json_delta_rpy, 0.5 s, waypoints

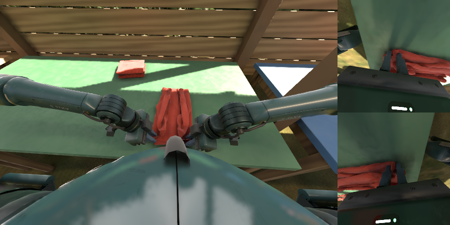R 297 -66 17, 10 41 -91, -100 4 -9, 16. L 303 76 18, 7 -41 -91, 100 2 7, 15. Base. Head 3 52. Camera 104 4 434, 62 3 -78, 5 -100 0

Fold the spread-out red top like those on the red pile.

{"right": {"position": {"x": 5.2, "y": -0.4, "z": -2.7}, "rotation": {"roll": 0.3, "pitch": 0.1, "yaw": 0.1}, "grip": 0.07}, "left": {"position": {"x": 5.2, "y": -0.2, "z": -1.8}, "rotation": {"roll": 0.3, "pitch": 0.2, "yaw": 0.0}, "grip": 0.07}, "base": {"forward": -0.1, "left": 0.0, "turn_left": 0.0}}
